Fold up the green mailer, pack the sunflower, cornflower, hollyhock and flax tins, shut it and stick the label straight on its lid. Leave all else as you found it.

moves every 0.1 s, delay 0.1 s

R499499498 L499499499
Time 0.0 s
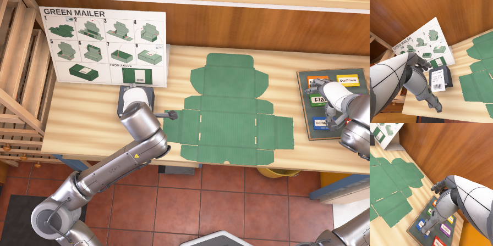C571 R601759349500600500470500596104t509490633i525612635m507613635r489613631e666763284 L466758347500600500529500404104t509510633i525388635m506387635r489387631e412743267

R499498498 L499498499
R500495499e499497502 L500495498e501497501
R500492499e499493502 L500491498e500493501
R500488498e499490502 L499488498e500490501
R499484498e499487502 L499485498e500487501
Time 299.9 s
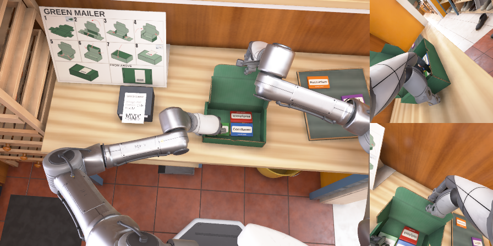C571 R547756381485598490510512599000t517540634i524554635m506556634r489554632e627721313 L520808346510597524401510503049t511494634i516404635m507453580r489456571e416741296

R501498493511500499500t501516495e508505495
R500498489516500498500t500516495e510509492
R500498488518500498500t500515495e509513490
R500499488518500499500t500515495e508515489
R500500489518500499500t500515494e507516489
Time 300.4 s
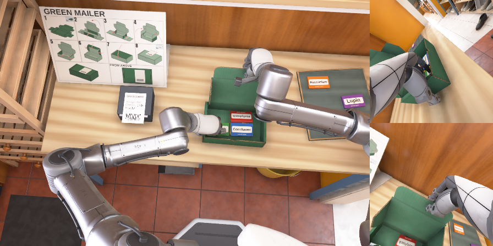C571 R547755378488598514510487599000t517540634i524555636m506556634r489555632e631725310 L520808346510597524401509503049t511494634i516404636m507453580r489456571e416741296

R500501487518500499500t500515494e506517489
R499502484518500499500t500515494m500498499e505518488
R499503482518500498500t500515495
R499505482518500498500t499515495
R499507482517500499500t499515495
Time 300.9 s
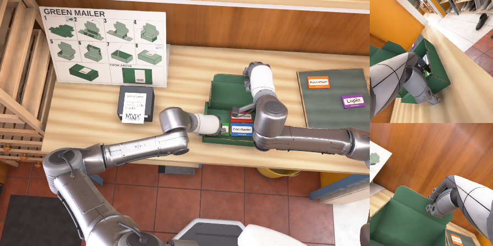C571 R546754371491589545509455589000t517540633i524556636m506556634r489555632e634733304 L520808346510597524401509503049t511494634i516404636m507453580r489456571e416741296

R499510481517500499500t499514495e501519486
R499514481518500498500t499514495e501519486
R499517482518500498500t501515495i498488495m500498499r500497499e499520486
R499518484517500499500t501514495e498520486 Li501507500
R499520485517500499500t501513496e497519486
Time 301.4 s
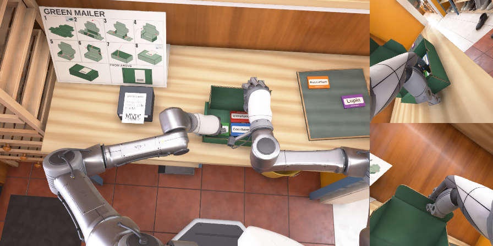C571 R546756362493569572507429570000t518544632i524558636m507558634r489557633e634743297 L520808346510596524400509503049t511494634i516404636m507453580r489456571e416741296

R499522486517500498500t501511496i498486495e496517488
R499523488517500498500t501512496r500494497e495515490
R499518492513500499500t501513495i498487495 Li502506501
R500511496t501514495m499497499
R500505499501500500500t502516494r500496498
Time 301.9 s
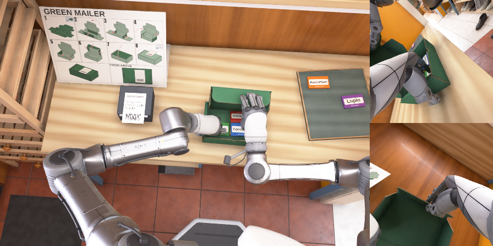C571 R545762356495546589505412546000t517542634i525557636m507558634r488558632e633751291 L520808346510597524401509503049t511494634i516405635m507453580r489456571e416741296

Rt502516494i498489496
R500504501t502516494 Li503506501
Rt502516494
Rt502516494 L497500500t501496497i501505498
L493491500t502492493i500507493
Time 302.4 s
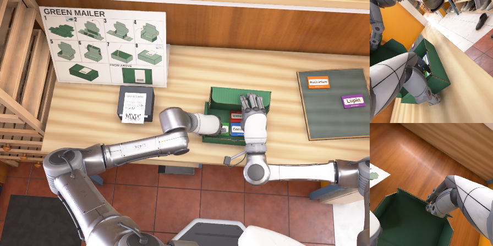C571 R545763356495545589505411545000t517542634i526557636m506559635r488558632e632751291 L520807346510597524400509503049t511494634i516405636m507453580r489456571e416741296

L489480498t503490490i500510490
L486471496t503490491i500508490
L482468495498500501500t502490495i500509495
L477469496495500502500t502491498i501509498
R500503500 L471474500491500503500i500503499
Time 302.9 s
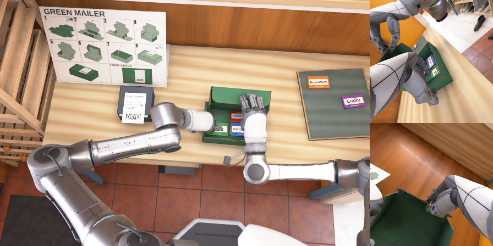C571 R545763356495545589505411545000t517542634i526557636m506559635r488558632e632751291 L512795345507597522400507503025t515478623i517420624m507453580r489456571e409732296

L465481506487500504500i501503500
Rt502517494i497488495r501497499 L466484514486500504500t499503502i501506498m500500499r500500499
L472485523486500504500t499508501i500501500m500500501r500500501
L483485533488501503500t500504499i499500500r500500501
L494486542491503502500t500498499i499498501m500500501r500500501
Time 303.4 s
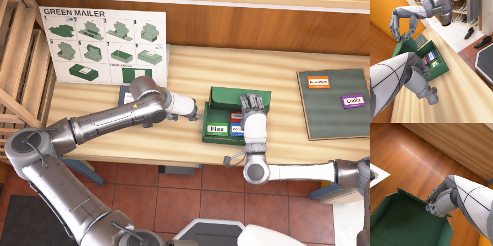C571 R545763356495545589505411546000t517542634i525557636m506559635r489559633e632751291 L495786352501600501400501502023t515479623i518426623m507453580r489457571e404712301

L503486547493504501500t501494498i501503499r500500499
L508485548494503501500t501487497i502512496m500500497r500500497e539497535
L516486541495502501500t500498500i500499500m499500500r500500499e542497534
L528487530496502501500t500500501r500500501e543499530
L539489519496501501500m500500502e543500526
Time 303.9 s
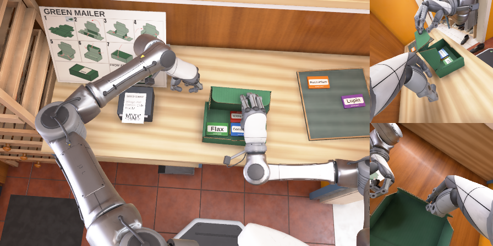C571 R545763357495545589505411546000t517542634i525558636m506559635r489559633e632751291 L500779375499599489400500508014t516471621i518430622m507453579r489457570e421710317

L547490512496500501500r500500501e544499524
L551493505497499501500
L552496498
L549498492500499500500
L544499489
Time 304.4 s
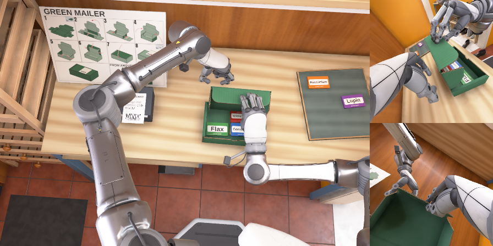C571 R545763356495545589505411546000t517542634i525558636m506559635r489559633e632751291 L526776378498598482400499508018t516473622i517425623m507453581r489456571e443710328

Rt503517493i497487495 L533499487501499500500e516500505
L518500483e503499501
L506500485e497500499
L500500492
hold
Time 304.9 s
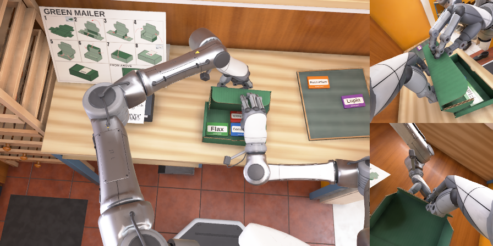C571 R545763356495545589505411546000t517543633i525558636m506559635r489559633e632751291 L538776371498599483400499507018t516473622i517425623m507453581r489456571e448710329

hold
hold
hold
Rt499496499i500499500m500499500r500499500
Rt499492501i500499500m500499500r500499500
Rt498486502m500499500r500499500
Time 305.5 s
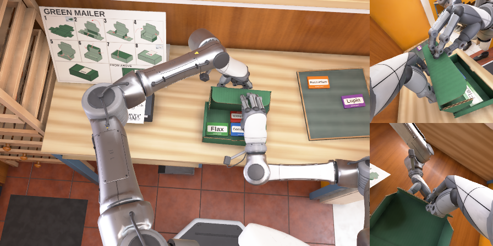C571 R545763356495545589505411546002t517541633i525558637m506559635r489559633e632751291 L538776371498599483400499507018t516473622i517425623m507453581r489456571e447710329

Rt498486502r500499500 L500499499
Rt498486501m500499499
Rt498486500i500499499r500499499
Rt498486500
Rt498486500i500499500m500499500
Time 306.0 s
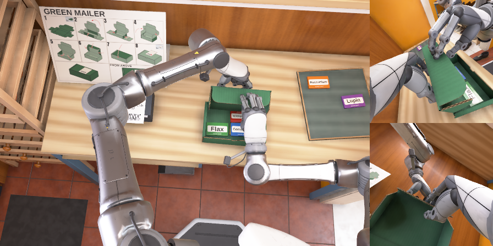C571 R545763357495546589505411546023t513520635i525559637m506560635r489560633e632751291 L538776371498599483400499507018t516473622i517425623m507453581r489456571e447710329

Rt498486499
Rt498488499r500499500
Rt499491499
Rt499496499
R500503500
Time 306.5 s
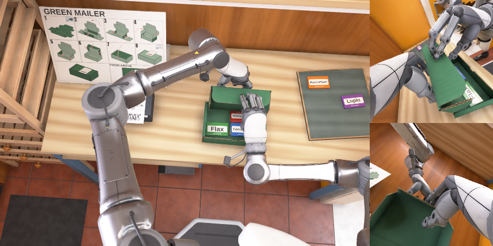C571 R545763356495546589505411546042t511502634i525559637m506560635r489560633e632751291 L538776371498599483400499507018t516473622i517425623m507453581r489456571e447710329

R501510498501500500500
R502517496502500499500t500501500
R502521500503500499500
R502521505503500500500i500499500m500495498
R502515505501500500500i500501500m499492496r500497499
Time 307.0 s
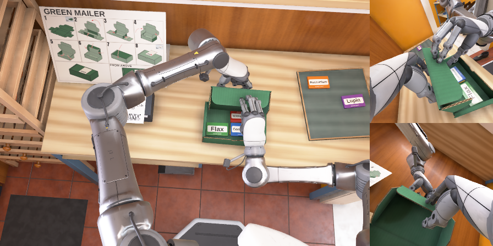C571 R545769356495542591504409542042t511503634i525558637m507564637r489561634e632753289 L537776371498599483400499507018t516473622i517425623m507453581r489456571e447710329

R501507502r500499500
Rm500499500
Rm500502501
R500501499r500498499e499498503 L500499497i500501500
R500503491498500501500e500501500 L499500490
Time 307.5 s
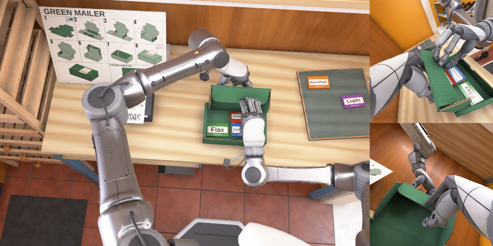C571 R546772357495542591504409542038t511503634i524555636m506558634r489561634e631754288 L538776371498599483400499507019t516474622i517425623m507453581r489456571e447710329

R499506482495500501500m500500501e501505494 L499501482502500500500
R498508477494500500500m500499500r500499500e501507491 L499502478504500499500
R498508477493500500500m500498499 L498503478505500499500
R498509479492500501500m501500500 L498506480505500500500i500500501
R498510480492500501500m500501500 L498508483506500500500
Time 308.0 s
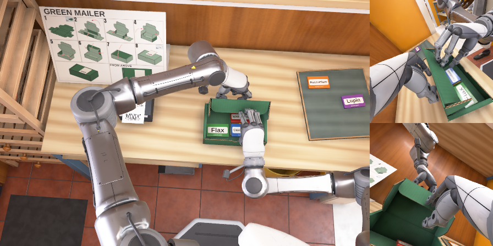C571 R545775347495550586505414550038t511503634i524555636m506558634r489559633e632757285 L537777362499599489400499507018t516474622i517425623m507453581r489456571e441710327

R498511480492500501500 L499509484506500499500
R498513481492500501500e500507492 L499510484506500499500
R498515482494500500500e499506493 L499511484505501499500
R498516485497500500500r500501500e498507492 L499511486504501500500i500499500
R499511491i501503501r500501500e499504495 L499508492502500500500
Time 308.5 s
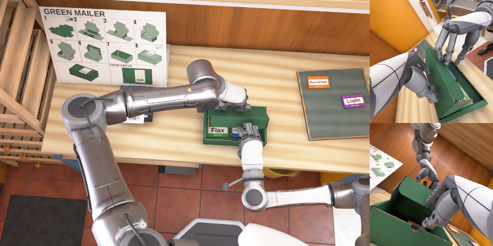C571 R544783337494560580506421561038t511503634i524555636m506559634r489558633e632762279 L536782355500600499400500507018t516474622i517426624m507453581r489456571e434713323

hold
hold
L500501499i500499501
hold
R500501499 L500501498
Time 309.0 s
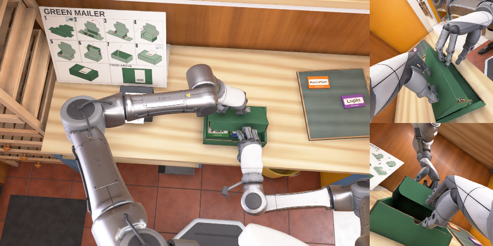C571 R544785335494561579507421561038t511503634i525556636m506559634r489559633e631763277 L536783354500600500400500506018t516473622i517425623m507453581r489456571e433714322

R501509495502498500500 L500506494500499501500
R502517491505497500500 L500511489500497501500
R503521490507497499500 L500513489
R502521492507499499500i500501500m500501501 L500513490500499500500
R501514496504500500500m500502501 L501509494
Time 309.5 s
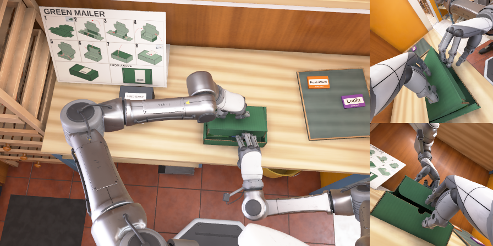C571 R544792332492555583504417555038t511503634i525557637m506558634r489559633e632764275 L536787350500600500400500503018t516473622i517425624m507453581r489456571e432717321

Ri500499500 Li500498501
Ri500501500m500502501 L500502499
hold
R500499499
R500496493e501499502 L500502498
R502491486499500500500e505498500 L500503498
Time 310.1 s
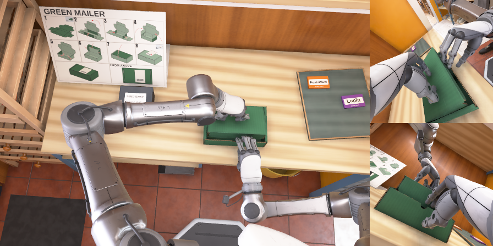C571 R544794331492553585504415553038t511503634i525557636m506557634r489559632e631766273 L536788350500600500400500503018t516473622i517425624m507453581r489456571e432719320

R516482480492500500500e523491494 L500503498
R533475479483500501500t500499500e541481490 L500502497
R542475492477500502500t500498500e549470494 L500506494
R544479507474500501500e549460501 L500510492
R543481516473500501500t500498500e546452505 L500513491
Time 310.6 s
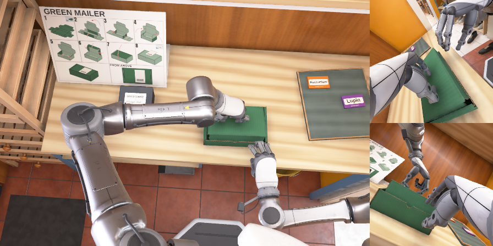C571 R556786323491570571505429571040t511502634i525558636m506559635r489559633e646758270 L536790348500600500400500503018t516473622i517424624m507453581r489456571e431720320

R539482517475500501500e541448506 L499514491
R524488509485501501500e524465505 L499512492
R508494502495501500500t500499500e508487503 L499508495
R500499499 L499505497
Li499500500
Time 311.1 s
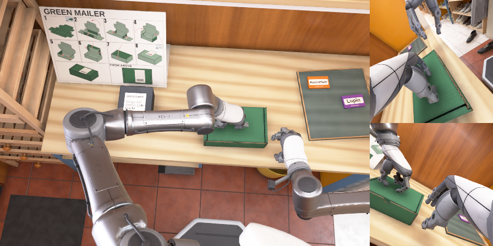C571 R571780328488590543506458590042t510500634i525558636m506559635r489559633e662739271 L536795345500600500400500503018t516473622i517425623m507453581r489456571e431724318

R499500499500500500500 L499505498
Li500500501
hold
L498504498t500498500i500501500m500500499
Lt500495499i500504499m500500497r500500498
Lt500493499i501506499m500500496r500500497
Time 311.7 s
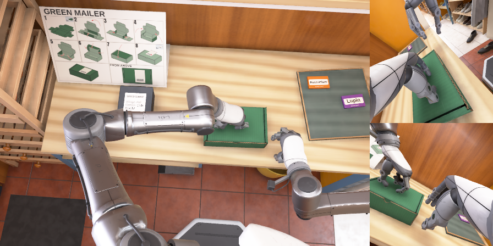C571 R571780327489590543506458590043t510499634i525558636m506559635r489559633e662739271 L536796345500600500400500503018t516473621i517425622m507453580r489456571e431724318

Lt500493499i501506499r500500497
Lt500496500m500500497r500500497
Lt499500501i500501501m500500497r500500497
Lt499502501i500499501m500500497r500500497
Lt499503501i499498502m500500497r500499497
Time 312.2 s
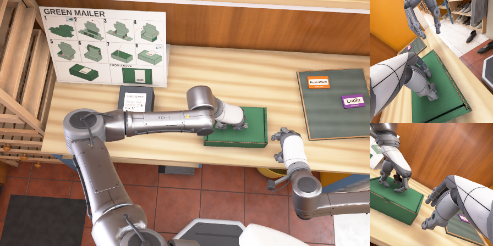C571 R571780327489590543506458590043t510499634i525558636m506559635r489559633e662739271 L536796344500600500400500503010t517467621i518430621m507453575r489456567e431724318

Lt499504501i499497502
R496497510494500499500t501504500i500508499m501507500r500507499 L497495499500499500500m500500501r500499501
R491492529482500498500t501508500 L495482498500498499500t499504501i499496502m500500503r500500503
R486488542474500498500t502510500e485464550 L487472497501494497500t499503501m500500507r500501506
R484486544471500498500t502511500e481455554 L474471494502488494500i500498500m500500506r500501505
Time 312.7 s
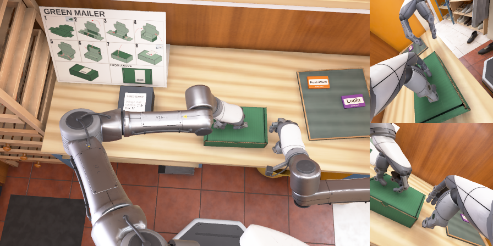C571 R569779335490596527506474596043t511505634i525564635m507565635r489565632e660736278 L535791344501600500400501501015t516471622i518427623m507453575r489456567e429723317

R485486543471500498500t502511500e478453550 L462474490502483491500r500501504
R485486542471499498500t502511500 L454475487503479489500t500501500
R488488532478499499500t502511500 L451477486504477488500
R494492514490500500500t502511500 L451480486504476487500
R500497502498501500500t502511500 L454485485505476487500
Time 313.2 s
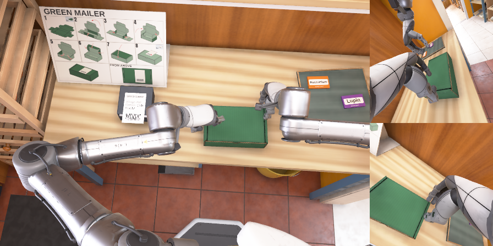C571 R562773355492598480505520598028t514521634i525566635m507566635r489566632e649714302 L513778340518598509408520467018t516473622i518425623m507453580r489457571e404724295

Rt502511500 L458490483508477488500
R502500498t500503500i500498500m500499500 L461495482510477489500
Rt501513497i499492498m499495499 L461498483510477489500
Rt500501500i500501500m500500501 L461499483511477489500
Rt500503501i500502501m500501501 L461499483512477489500
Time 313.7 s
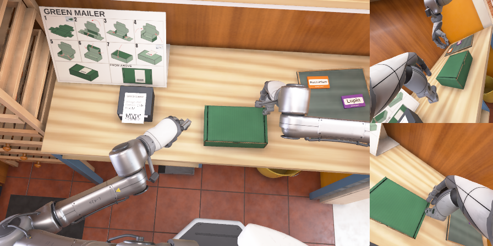C571 R562773355492598480505521598010t516536633i524561634m506563634r489566632e648713303 L491773332532589533436545438018t516473622i518425623m507453580r489457571e390738251

Rt500506499i500498499m500499499 L469500486509481492500
Rt500498501i500501500m500501500 L484501493505489497500
Rt500501500i500500499m500500499
Rt499497501i500504501m500502501
L500500500500500500500
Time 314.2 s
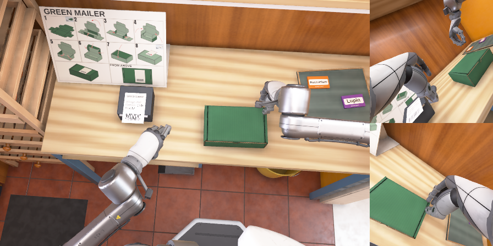C571 R563773355492598480505521598012t516536634i525564635m507565635r489566632e648714303 L481772329531582548455557431018t516473622i518425623m507453580r489457571e400752220

hold
hold
hold
hold
R502500499
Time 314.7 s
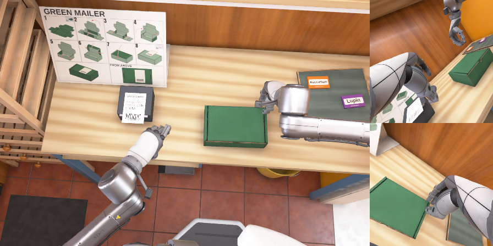C571 R562773354492598480505521598013t516536634i524565635m506566635r489566632e648714303 L481772329531582548455558431018t516473622i518425623m507453580r489457571e400752220

hold
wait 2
Lt500501501i500498502
Lt498507506i498490508
Lt496519512i498477512
Lt494530510i499469508
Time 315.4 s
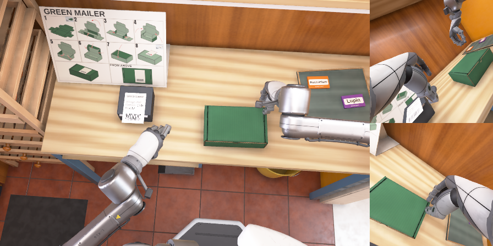C571 R563773354492598480505521598013t516536634i524565635m506566635r489566632e648714303 L481772329531582548455557431021t515475624i517422626m507453580r489457571e400752220

Lt495528504i501474502
Li501486499
Lt499507499
Lt499504499
hold
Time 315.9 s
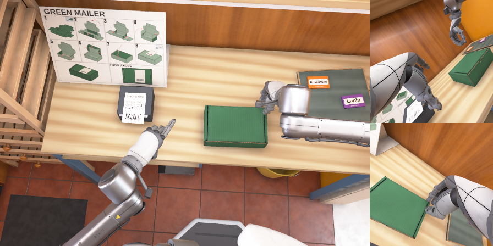C571 R563773354492598480505521598013t516536634i524565635m506566635r489566632e648714303 L481772329531582548455557431072t509509633i516388634m507453580r489457571e400752220

hold
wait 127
L489508502508493497500t501495501i500505501
L478517506515486494500t501492501i500509501
L473522505518483493500t502490501i500511501
L473522505518482493500t502490500i500511500
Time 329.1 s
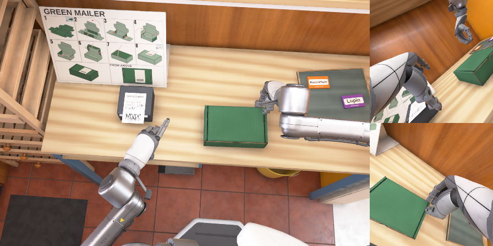C571 R563773355492598480505521598013t516536634i524565635m506566635r489566632e648714303 L476776331530575559465566434067t509506634i516393635m507453580r489457571e411761209

L476521506515484495500t502489500i500510500
L479519506513487496500t502489500i500511500
L480516505511489497500t502489500i500511500
L483513503508491498500t502489500i500511500
L485511503507493499500t502489500i500511500
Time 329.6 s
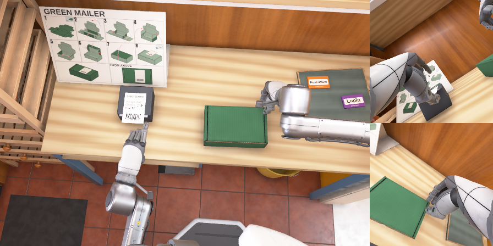C571 R563773355492598480505521598013t516536634i524565635m506566635r489566632e648714303 L463785336518553583488585448042t512490634i516411635m507453580r489457571e449777196

L485510503506494499500t502491500i500511500
L485510504506495499500t501492500i500511500
L486510504506495499500t501493500i500505500
L486510504506494499500t501493500i500504500
L486509503506494500500t499499500i500505499r500500499
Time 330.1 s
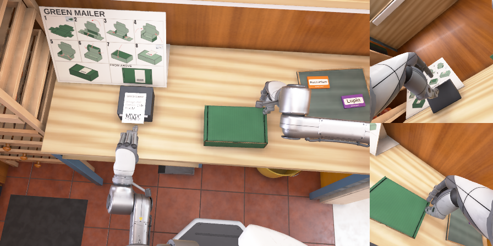C571 R563773354492598480505521598013t516536634i524565635m506566635r489566632e648714303 L455790338511542590495591458020t514476634i517426635m507453580r489457571e461781200

L492505502t500502500i500501500r500499500
L497501500501499500500t500499500r500499500
Li500501500
Lt501491499i501508498m500500498r500500498
L501500501t500499500i499502500m500500501r500501500
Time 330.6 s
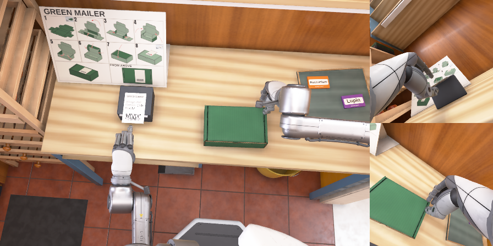C571 R563773354492598480505521598013t516536634i524565635m506566635r489566632e648714303 L451793340506537593497593463016t515473634i517428635m507453580r489456571e465782203

L501500511t500497501i499502501m500500501
L501501520t500501501i499497501
L501501524t500495499i500504499m500500499r500500499
L501499523t500498500i500501500m499500500r500499500
L501499514t500497499i500503499
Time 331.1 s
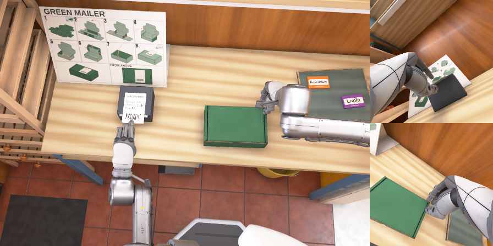C571 R563773355492598480505521598013t516536634i524565635m506566635r489566632e648714303 L451793347506537593497593463010t515469634i516432635m507453580r489457571e465784210

L500499504t500493498i501506498m500500498r500500499
L500499499t500500501i500499500m500500501r500500501
Lt500502501m500500501
Li499496501r500500501
Lt500498500i500503501
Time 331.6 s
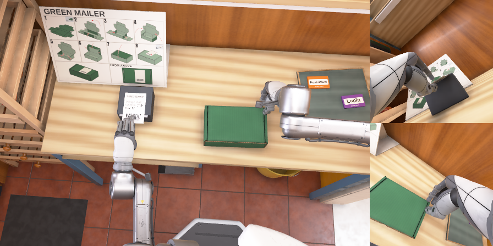C571 R563773354492598480505521598013t516536634i524565635m506566635r489566632e648714303 L452793351506537593497593463006t516466634i517433635m507453580r489456571e464785213

Lt501494500
Li500504500
Lt501495500i501506500
Lt501496500i501506500
Lt501496500i501506500
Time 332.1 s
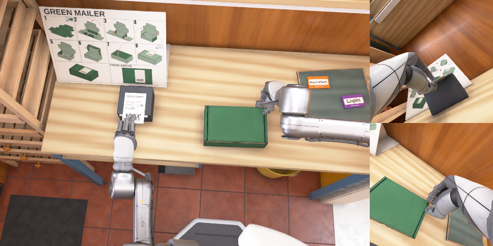C571 R563773354492598480505521598013t516536634i524565635m506566635r489566632e648714303 L452793351506538593497593463000t517461634i517437636m506453581r489456572e464785213

Lt501496500i501506499
Lt500496500
Lt500497499i500505499m500500499
Lt501492497i501509497m500500497r500500498
Lt501487495i502515494m500500496r500500497
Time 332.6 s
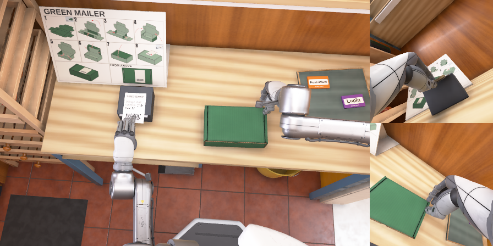C571 R563773354492598480505521598013t516536634i524565635m506566635r489566632e648714303 L452793351506537593497593463000t517457635i518442636m506453580r489456572e465785213

Lt501486495i503515494r500500497
Lt501486495i503515494m500500497r500500497
Lt501486495m500500497r500500497e490499498
Lt501486495m500500497r500500497e480497496
Lt501486495m500500497r500500497e476495495
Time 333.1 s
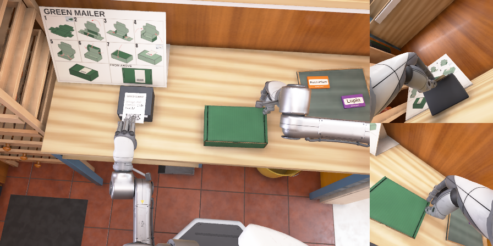C571 R563773354492598480505521598013t516536634i524565635m506566635r489566632e648714303 L452793351506537593497593463000t517456634i519444636m506453575r489456567e463785213

Lt501487495m501500497r500499497e475495496
Lt501487495m501500497r500499497e474495496
Lt501487495m500500497r500499497e474494497
Lt501487495m500500497e474493499
Le472492500
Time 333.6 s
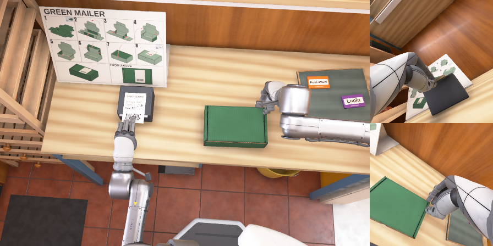C571 R563773354492598480505521598013t516536634i524565635m506566635r489566632e648714303 L451793351506537593498593463000t517456634i519444636m507453571r489455562e450782211

Lt501487495m500499498r500499499e470490501
Le467488503
Le463486506
Le459483510
Le455479515
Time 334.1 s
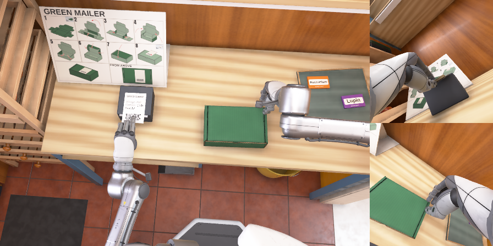C571 R563773354492598480505521598013t516536634i524565635m506566635r489566632e648714303 L452793351506537593497593463000t517456634i519444636m507452568r489454561e433776212

Le452475522
Le451472528
L501499499e454469534
Le459468539
Le464467543
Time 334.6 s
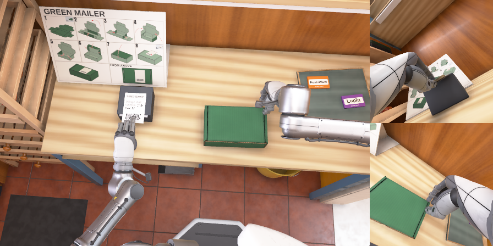C571 R563773355492598480505521598013t516536634i524565635m506566635r489566632e648714303 L452793351505537593498593463000t517456634i519443636m507452568r489454561e409763224

L500496498e472470538
L500489495e482478520
L500481491e488484502
L500474486e488484494
L502470487e488483494
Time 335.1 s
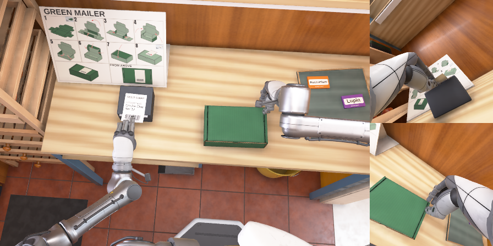C571 R563773355492598480505521598013t516536634i524565635m506566635r489566632e648714303 L451790350505538592497593462000t518455634i519444636m507452568r489454561e396749237

L505468488e489483495
L511469488
L521475488
L532482488
L541489487
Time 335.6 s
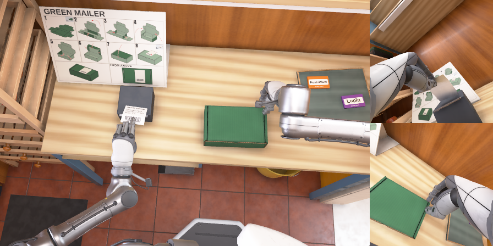C571 R563773355492598480505521598013t516536634i524565635m506566635r489566632e648713303 L456775343506538592497593462000t518455634i519444636m507452568r489454561e391741234

L546493487501500500500
R501499499 L549496488
L551498489e528533507
L551499492e530533509
L550499495500500500500e534533511
